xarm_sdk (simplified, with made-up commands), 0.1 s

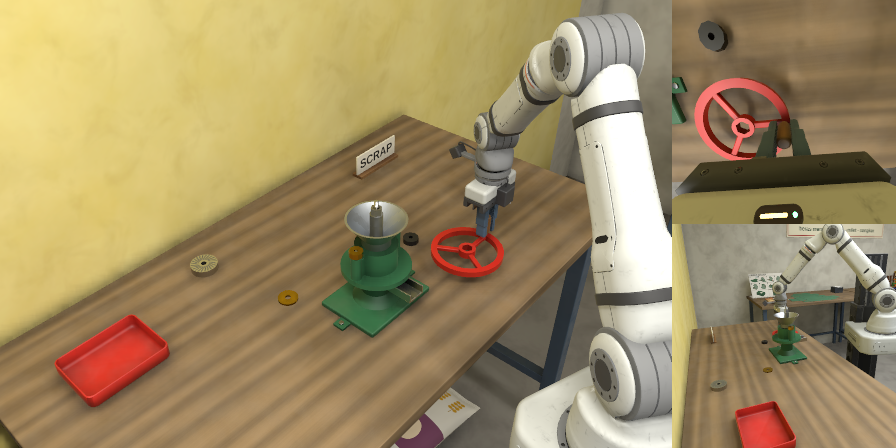R -104 -506 875, 0 1 -100, -95 -32 0, 17. Base. Camera 644 321 1709, -35 -72 -60, -88 46 -3
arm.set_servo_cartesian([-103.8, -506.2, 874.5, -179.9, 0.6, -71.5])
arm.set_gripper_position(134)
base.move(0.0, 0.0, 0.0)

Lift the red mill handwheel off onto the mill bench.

arm.set_servo_cartesian([-103.6, -506.3, 856.3, -179.5, 0.5, -71.4])
arm.set_gripper_position(2)
base.move(0.1, 0.0, 0.0)
